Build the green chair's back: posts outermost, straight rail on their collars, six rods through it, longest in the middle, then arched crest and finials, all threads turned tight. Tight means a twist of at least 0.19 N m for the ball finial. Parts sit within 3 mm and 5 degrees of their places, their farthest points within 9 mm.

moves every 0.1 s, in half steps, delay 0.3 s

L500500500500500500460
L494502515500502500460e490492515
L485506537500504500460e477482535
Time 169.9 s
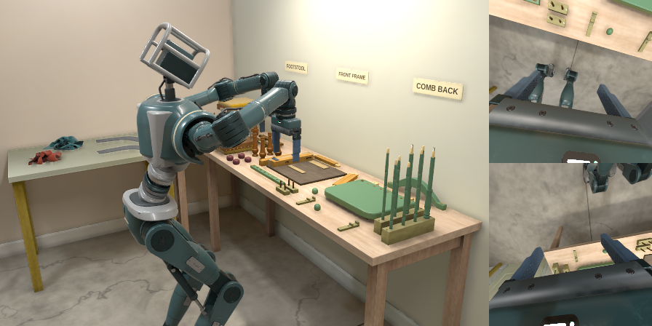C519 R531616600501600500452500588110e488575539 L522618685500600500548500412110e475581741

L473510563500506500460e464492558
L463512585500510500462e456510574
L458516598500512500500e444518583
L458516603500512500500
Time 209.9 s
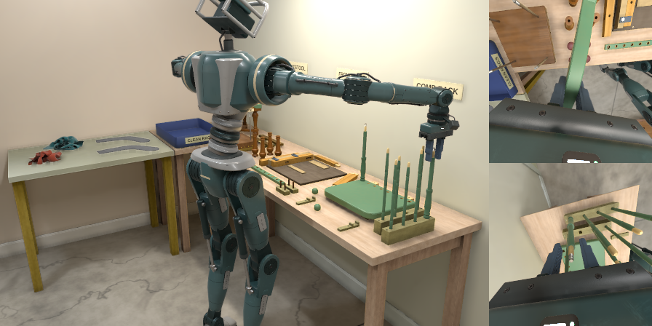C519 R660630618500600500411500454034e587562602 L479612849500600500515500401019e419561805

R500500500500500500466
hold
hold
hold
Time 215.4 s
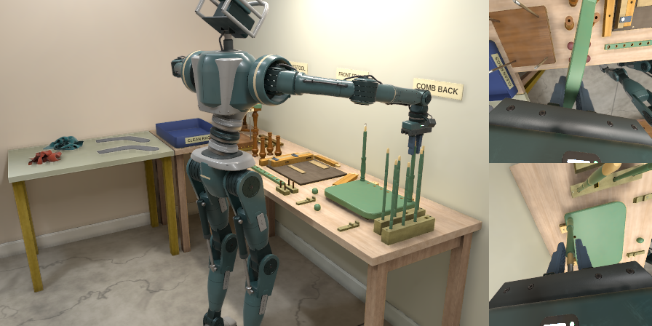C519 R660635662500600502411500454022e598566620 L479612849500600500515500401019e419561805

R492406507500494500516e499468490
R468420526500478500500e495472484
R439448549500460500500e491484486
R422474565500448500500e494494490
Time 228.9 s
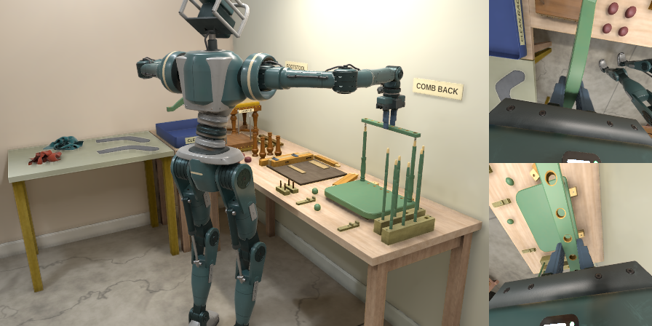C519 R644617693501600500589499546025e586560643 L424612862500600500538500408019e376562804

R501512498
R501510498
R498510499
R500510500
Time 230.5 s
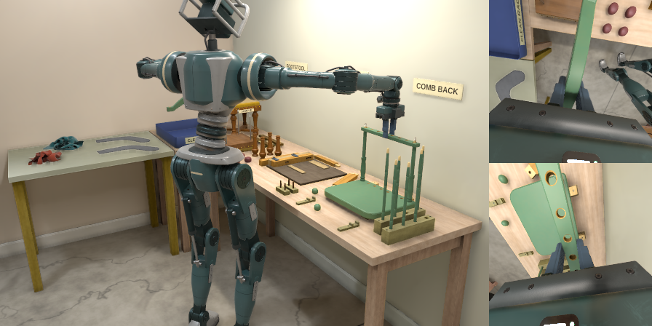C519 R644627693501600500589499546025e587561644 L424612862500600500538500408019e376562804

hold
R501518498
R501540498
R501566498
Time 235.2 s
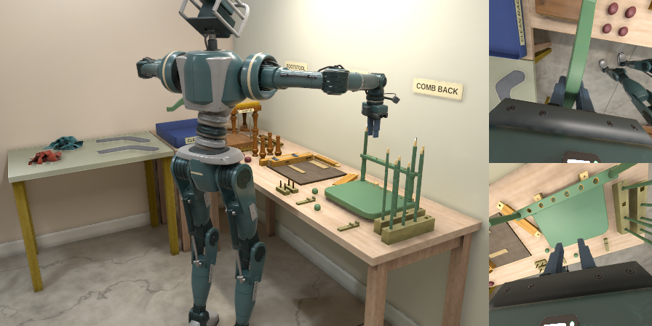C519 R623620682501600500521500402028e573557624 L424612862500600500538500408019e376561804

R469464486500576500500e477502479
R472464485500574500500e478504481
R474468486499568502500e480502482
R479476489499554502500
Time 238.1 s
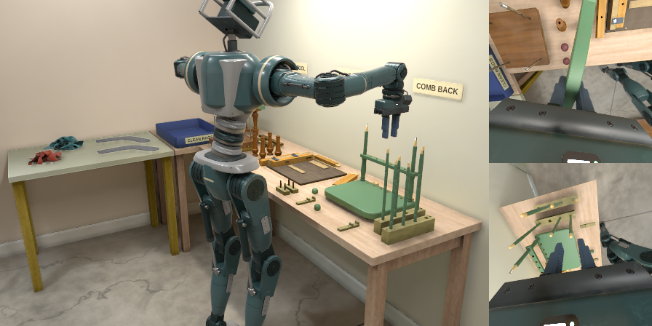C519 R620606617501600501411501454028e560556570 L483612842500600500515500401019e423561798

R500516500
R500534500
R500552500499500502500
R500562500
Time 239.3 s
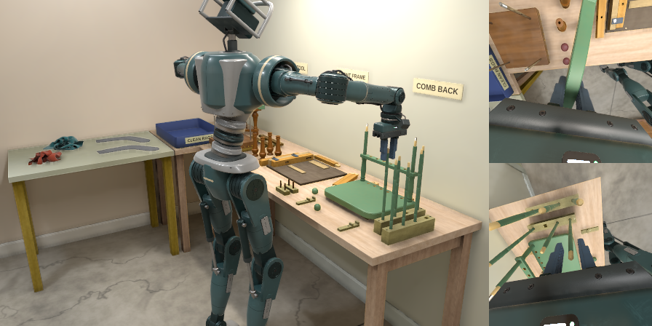C519 R620626617500600500411500454028e562555571 L483612842500600500515500401019e423561798

hold
hold
hold
hold
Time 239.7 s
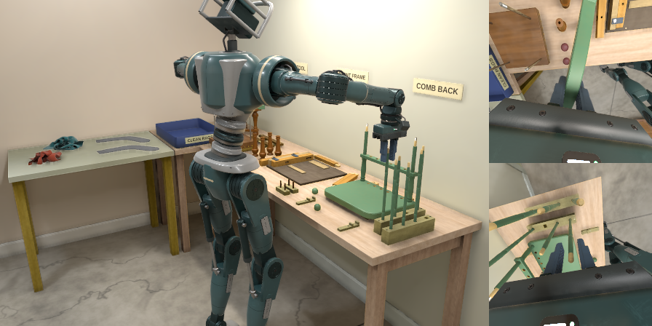C519 R620627617500600500411500453023e562555571 L483612842500600500515500401019e423561798

hold
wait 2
R500478500e495506497
R500452500e491508495
R500424500e488506493
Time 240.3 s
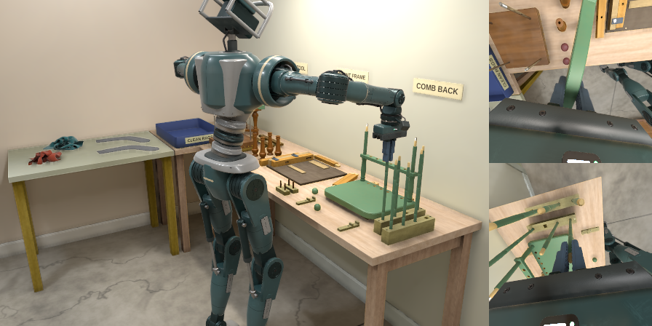C519 R620627617500600500411500453007e562555571 L483612842500600500515500401019e423561798

R500408504
R505406521502500501500
R510414544
R518436569
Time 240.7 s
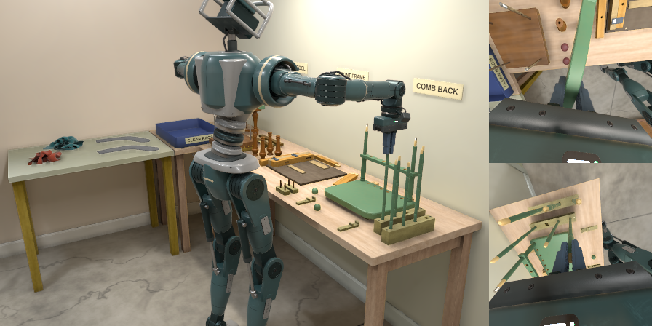C519 R620618617500600500411500454007e561556570 L483612842500600500515500401019e423561798

R523458588
R525470597
R526472600
R524472599500500500500
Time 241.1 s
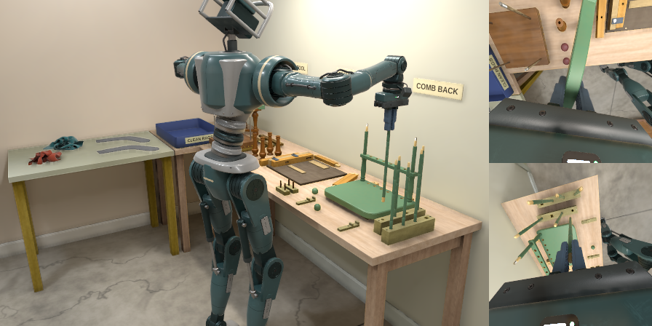C519 R622600625500600500411500454007e568556574 L483612842500600500515500401019e423561798

R524472599
R526472600
R526472600e561496585 Le499500502
R524474599e551490587
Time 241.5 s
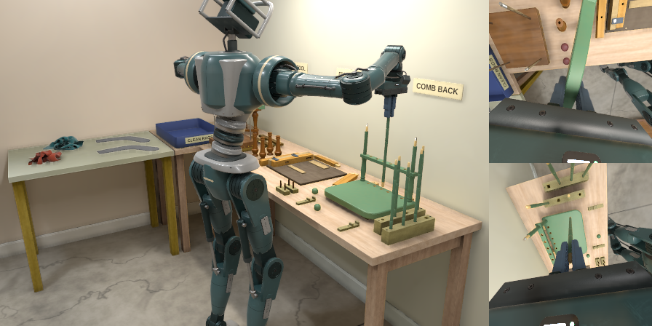C519 R628592648500600500411500454007e588558591 L483612842500600500515500401019e423561798

R525472597500500500500
R525472597e539482596
R524474599e529464590
R523474596e518450585
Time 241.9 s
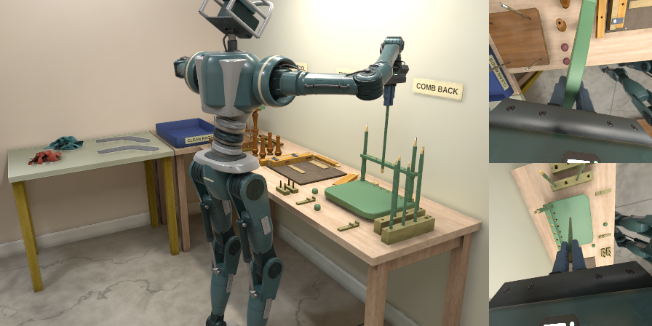C519 R634586670500600500411500454007e601557610 L483612842500600500515500401019e423562798

R521478587e510454578
R515498560
R509516534
R504518514
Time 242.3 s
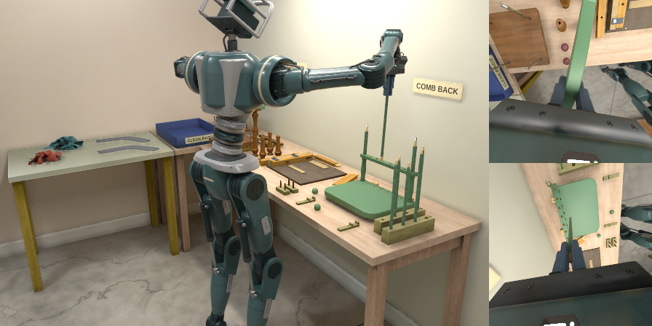C519 R638581688500600499411499454007e605551625 L483612842500600500515500401019e423561798

hold
R500500500
hold
R501502498
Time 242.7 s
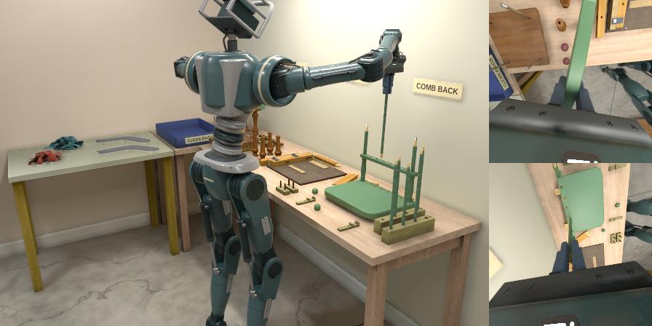C519 R641582697500600500411500454007e606548633 L483612842500600500515500401019e423562798

R505510496
R510520494499500497500
R507526495
R503528499
R500534500
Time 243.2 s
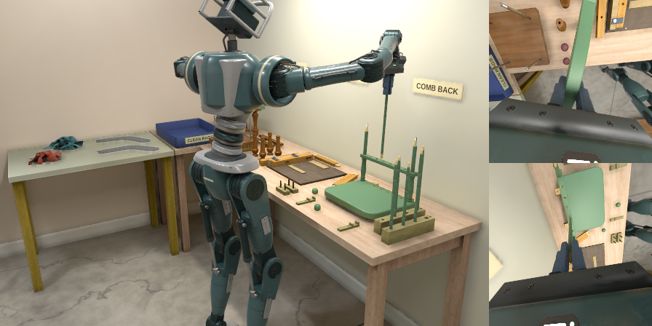C519 R641583697500600500411500454007e606549633 L483612842500600500515500401019e423562798

R500548500
R500566500
R500580500
R498588499
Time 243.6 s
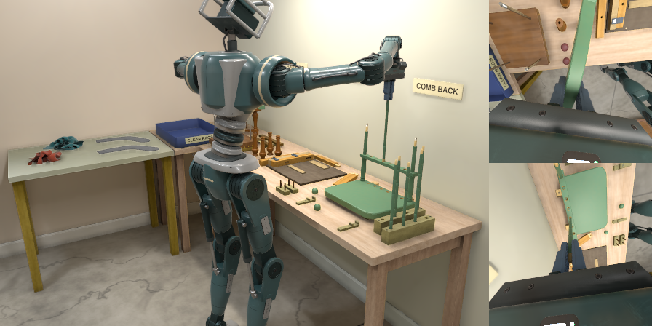C519 R642589696501600499411501454007e606551632 L483612842500600500515500401019e423562798

R498586499
R500572500
R500554500
R500538500
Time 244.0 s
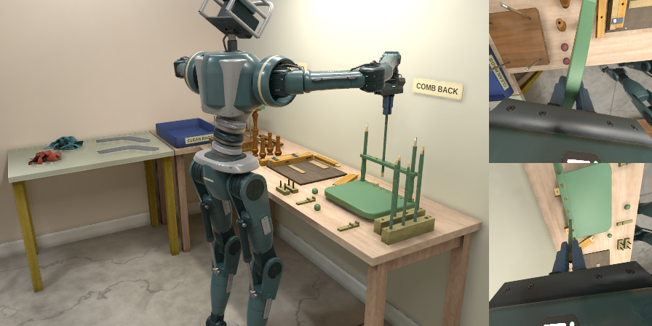C519 R642605697501600499411501454007e606557630 L483612842500600500515500401019e423562798

R500528500
R500524500
R500528500
R502530501498500499500
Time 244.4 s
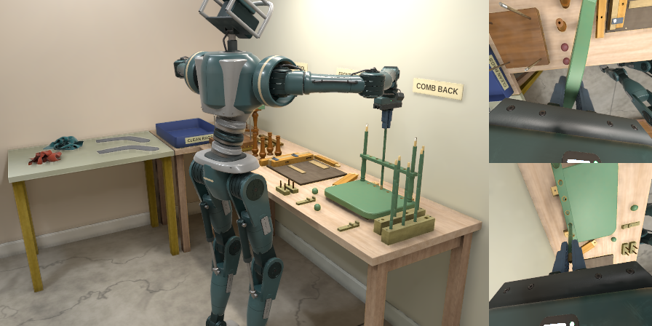C519 R642618697501600500411501453007e606562629 L483612842500600500515500401019e423562798

R502530501
R501522498
hold
hold
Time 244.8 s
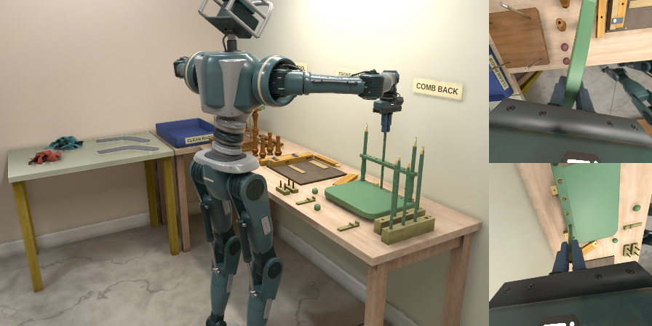C519 R642622697501600499412501453007e606564630 L483612842500600500515500401019e423561798

hold
R504524497
R505528496
hold
R503530495
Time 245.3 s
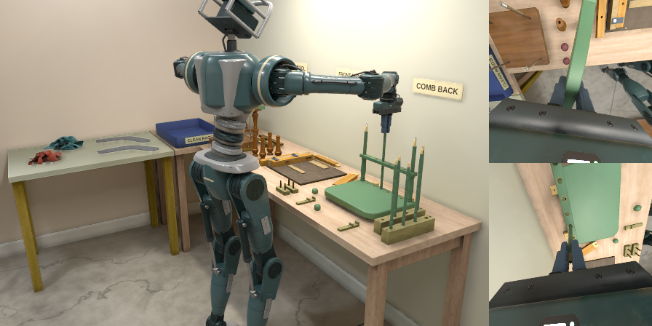C519 R641622697501600499411501453007e606564630 L483612842501600500515500401019e423562798

hold
hold
R501514498
R501502498498500499510
R501500498500500500507
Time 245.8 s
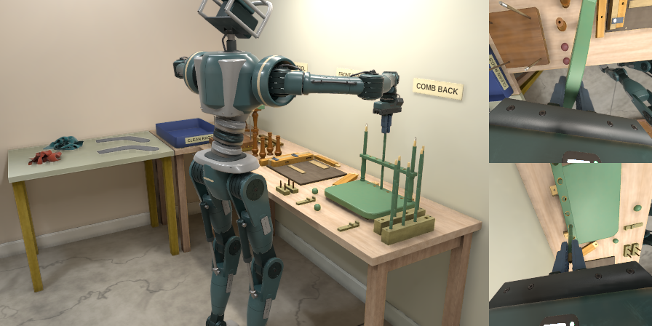C519 R642622697501600500411501453007e606564630 L482612842501600500515500401019e423561798

hold
hold
R500494500500500500514
R502478501
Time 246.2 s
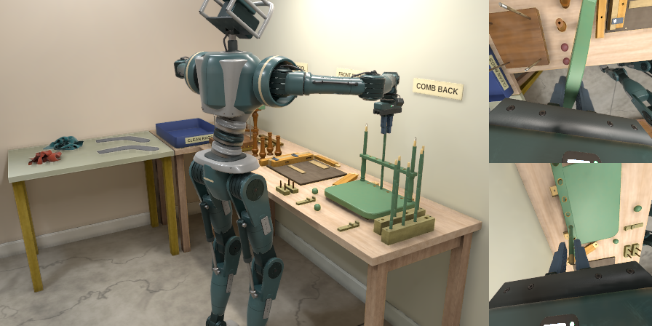C519 R642623697501600499411501454014e606564630 L483612842500600500515500401019e423562798

R500454500e501476498
R500428491
R501418478
R504442443
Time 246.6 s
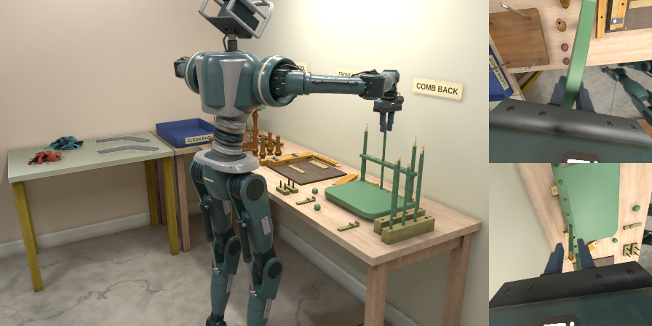C519 R642618697501600500411501454028e606562630 L483612842500600500515500401019e423562798

R506474412
R509496396
R510502394
R508504393
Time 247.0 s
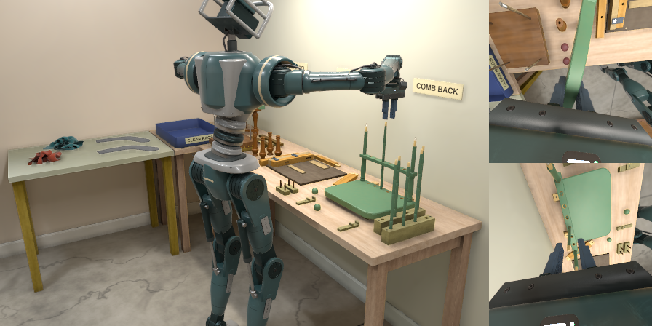C519 R642606688501600499411501454028e605558625 L483612842500600500515500401019e423562798

R508504393
R510504394502500501500
R509504396
R509504396
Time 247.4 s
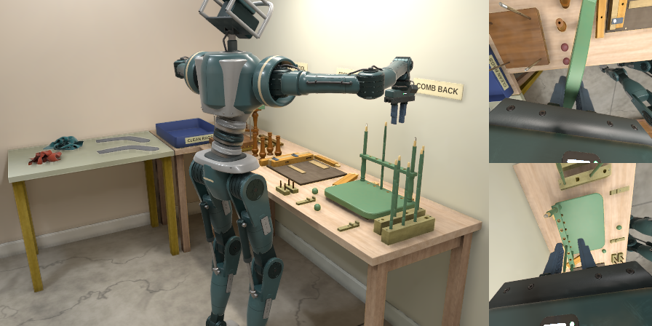C519 R644606665501600499411501454028e599558607 L483612842500600500515500401019e423562798

R507504395
R508504393
R510506394
R509504398500498500500
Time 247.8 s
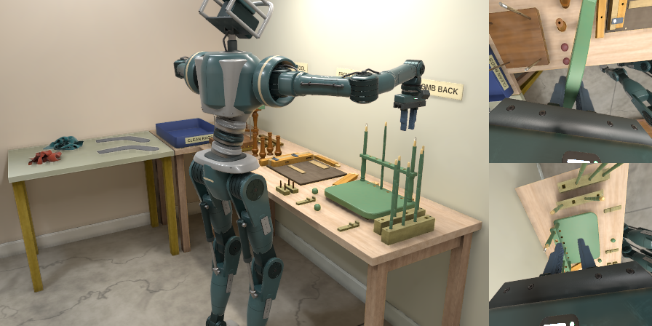C519 R646607643501600500411501454028e591559593 L483612842500600500515500401019e423562798

R507504406
R504502425500500500500
R503502447
R503502474
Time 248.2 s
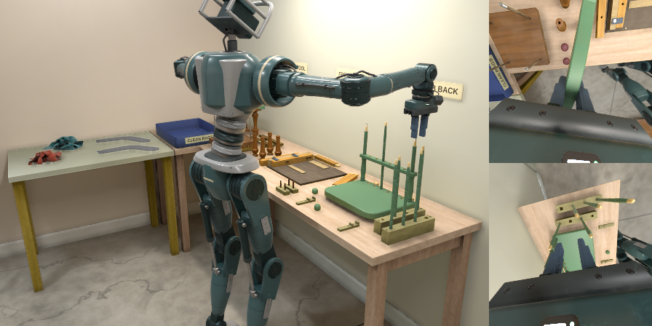C519 R648608621500600500412500453028e582559584 L483612842500600500515500401019e423562798

hold
R501500498
R500500500
R500504500
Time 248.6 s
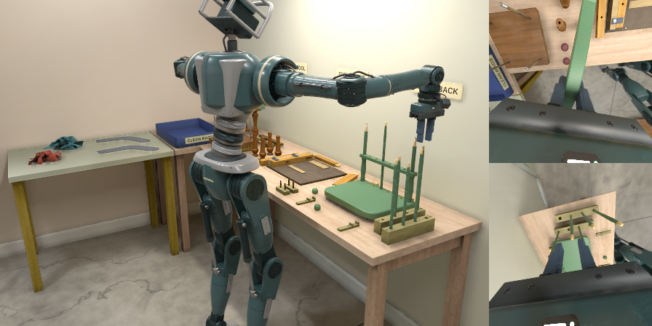C519 R648608611500600500412500453028e579559581 L483612842500600500515500401019e423562798

R497522501
R496542500
R496560500499502502500
R498568499
R500562500
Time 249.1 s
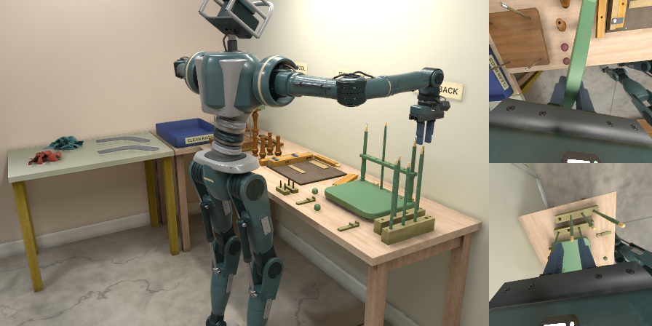C519 R648613611500600500412500453028e578559581 L483612842500600500515500401019e423562798

R500548500
R498526499
hold
R500500500
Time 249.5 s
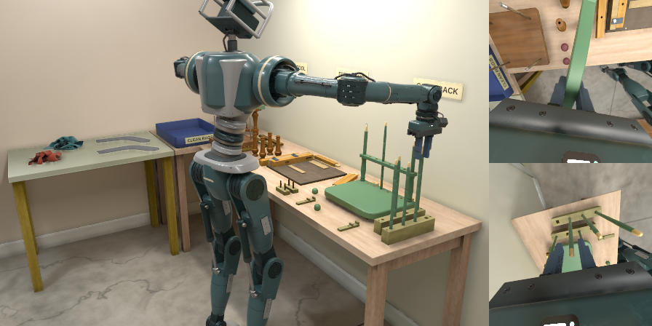C519 R647625611499600500411499454028e579559581 L483612842500600500515500401019e423562798

R500500500500500500472
hold
hold
hold
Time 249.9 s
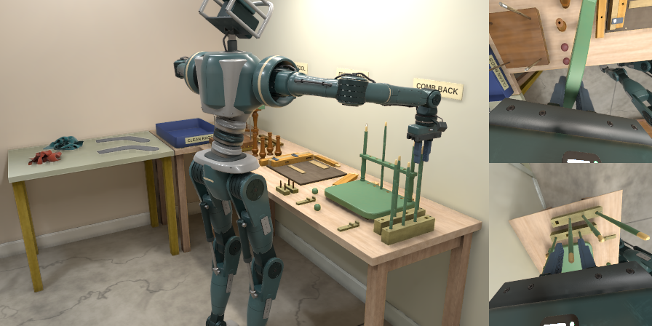C519 R647627611499600500411499454026e579559582 L483612842500600500515500401019e423562798

hold
R501500498500500500500
hold
R500500500
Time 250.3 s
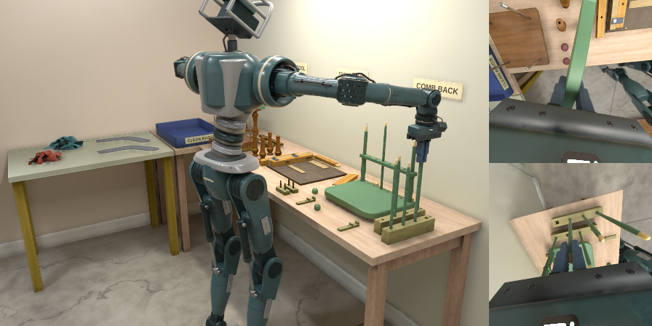C519 R647627611499600500411500454008e579559582 L483612842500600500515500401019e423562798

hold
hold
hold
R500476500
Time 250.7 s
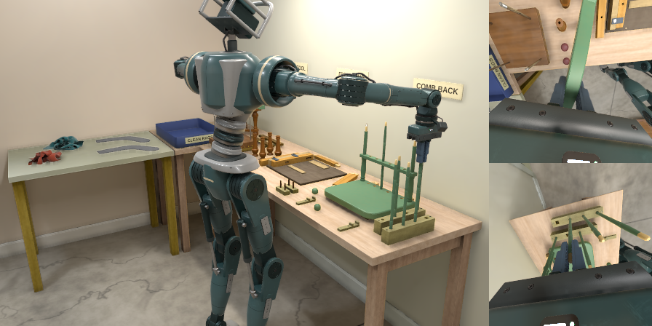C519 R647627611499600500411500454007e579559582 L483612842500600500515500401019e423562798

R500448500
R500422500e496504495
R499406506
R499404527
R498414554
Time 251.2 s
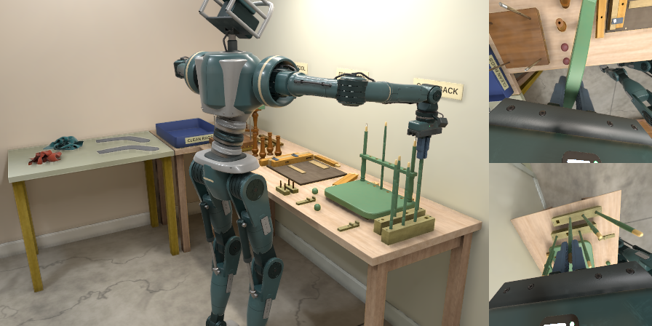C519 R647622611499600500411500454007e578559581 L483612842500600500515500401019e423562798

R498436580
R500456598
R500466605e542490548
R499468606e544486553
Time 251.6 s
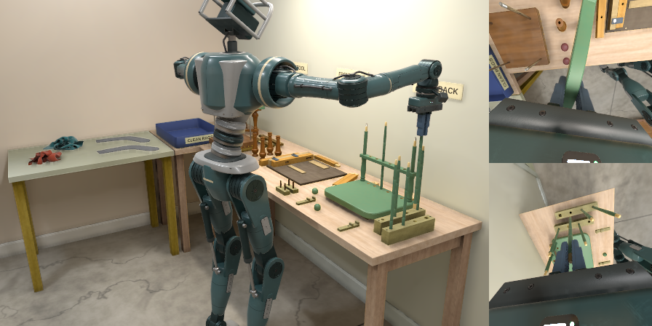C519 R647602616500600500411500454007e581559583 L483612842500600500515500401019e423562798

R498470606502498501500e543484555 Le499494502
R498470606e543486564
R498468606
R498468606500500500500
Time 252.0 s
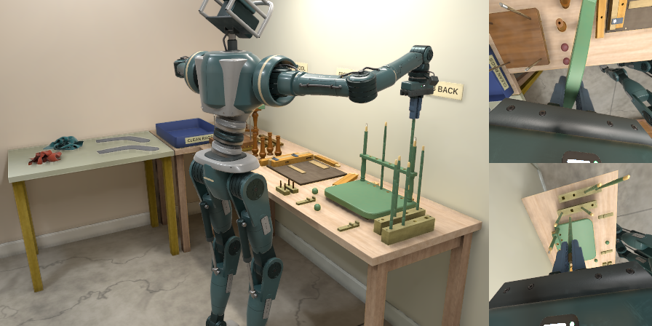C519 R647593638500600500411500454007e590557593 L483612842500600500515500401019e423561798

R498468606
R498468606
R499470604
R499476595
